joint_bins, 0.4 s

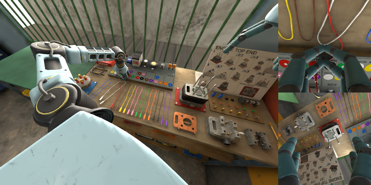R joints 126 -12 -127 22 -38 108 121, 547 -25 1228, 0 0 -100, 0 100 0, 112, tips 19 -66 131, 19 66 131, -19 66 131, -19 -66 131. L joints 98 86 -119 94 -96 63 129, 427 508 858, 11 6 -99, -47 88 0, 0, tips 19 5 130, 19 -6 130, -19 -6 130, -19 4 129. Torso joints 708. Base. Head 43 54. Camera 107 52 1398, 43 40 -81, 68 -74 0

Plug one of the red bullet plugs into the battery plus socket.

128 129 128 129 128 128 128 255 128 128 128 128 128 128 128 128 128 128 128 128 139 126 145 130 133 157 128 43 128 151 136 128 99 140 128 101 140 128 154 140 128 128 128 128 128 128
